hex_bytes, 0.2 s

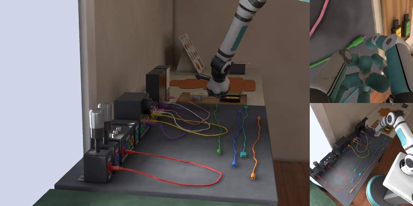R 291 459 2235, 4 72 69, 96 -22 17, 20, tips 0 11 128, 25 -9 147, 15 22 147, 14 -10 109, 21 8 85. Base. Camera 519, 0 21 98, 100 0 0

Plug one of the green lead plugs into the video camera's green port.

7CB7F88F17B47F3849C788008008008008008008008008007F97FF7F0800800800800800800
